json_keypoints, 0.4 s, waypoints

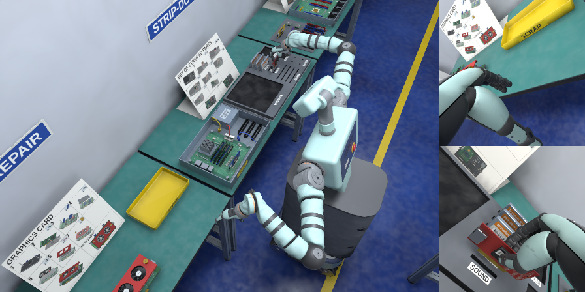R 543 -546 111, 0 0 -100, 100 -4 0, 5, tips 12 31 104, 18 48 105, 4 49 105. L 318 487 114, 0 0 -100, -87 -50 0, 81, tips 13 10 103, 18 -89 104, 3 -90 105. Base. Camera -15 1029 1511, 32 -50 -80, -88 -47 -6
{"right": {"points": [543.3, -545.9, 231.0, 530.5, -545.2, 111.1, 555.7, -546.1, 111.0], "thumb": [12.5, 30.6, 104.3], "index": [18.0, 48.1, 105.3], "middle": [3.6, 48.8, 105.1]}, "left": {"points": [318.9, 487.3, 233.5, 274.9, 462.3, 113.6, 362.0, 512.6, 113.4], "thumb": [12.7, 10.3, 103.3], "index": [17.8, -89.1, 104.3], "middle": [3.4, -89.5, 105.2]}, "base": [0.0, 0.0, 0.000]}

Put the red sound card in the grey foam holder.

{"right": {"points": [543.6, -553.5, 204.3, 533.5, -553.6, 84.3, 553.5, -554.4, 84.3], "thumb": [13.8, 44.4, 99.3], "index": [17.3, 40.0, 102.3], "middle": [3.1, 43.6, 102.7]}, "left": {"points": [319.0, 487.5, 233.4, 275.0, 462.3, 113.6, 362.1, 512.7, 113.3]}, "base": [0.1, -0.2, 0.000]}
